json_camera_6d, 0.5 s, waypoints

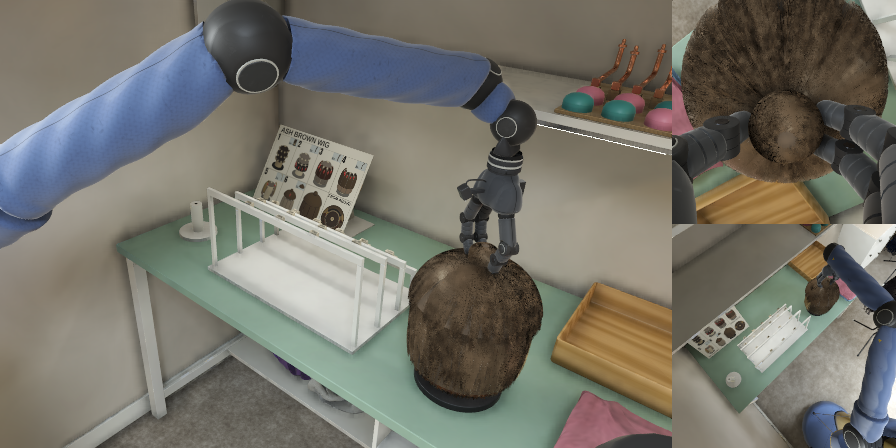R 292 58 1025, -5 88 47, -26 -46 85, 47, tips 0 -35 177, 15 35 178, -15 33 178. Base. Camera 850, 5 -88 -47
{"arm": {"position": [0.292, 0.058, 1.025], "rotation": [-0.964, 0.084, -0.254, -0.263, -0.463, 0.846], "gripper": 0.047, "thumb": [0.000, -0.035, 0.177], "index": [0.015, 0.035, 0.178], "middle": [-0.015, 0.033, 0.178]}, "base": [0.000, 0.000, 0.000]}

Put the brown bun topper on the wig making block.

{"arm": {"position": [0.292, 0.062, 1.027], "rotation": [-0.963, 0.083, -0.255, -0.264, -0.459, 0.848], "gripper": 0.064, "thumb": [0.000, -0.043, 0.176], "index": [0.015, 0.044, 0.178], "middle": [-0.015, 0.042, 0.178]}, "base": [0.000, 0.000, 0.000]}
